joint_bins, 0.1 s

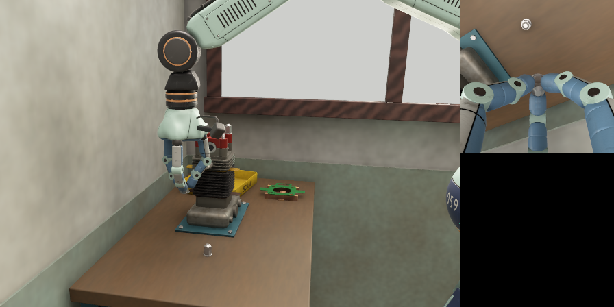R joints -1 53 64 -1 57 -21, 630 9 152, -1 -1 -100, 93 38 -2, 8, tips 0 -11 146, 11 6 146, -10 7 147. Torso joints 299. Base. Camera 520 792 411, 2 -97 -25, -100 -3 1

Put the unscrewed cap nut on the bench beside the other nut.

128 136 126 128 122 128 0 128 128 128 128 128 128 128 128 128 128 128 128 128
